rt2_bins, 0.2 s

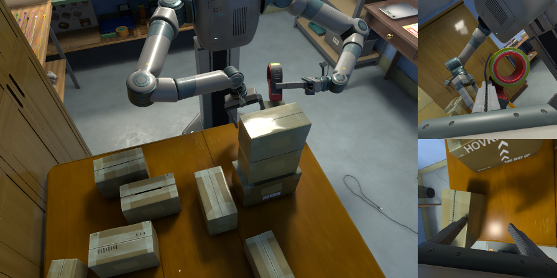R 460 0 113, 8 32 -94, -22 -92 -33, 122. L 374 149 206, -23 -97 -1, -83 20 -52, 3. Base. Camera 1307 -359 1085, -63 12 -77, 24 97 -4

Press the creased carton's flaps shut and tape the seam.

0 128 129 134 128 128 128 12 138 159 129 128 128 128 255 128 128 128
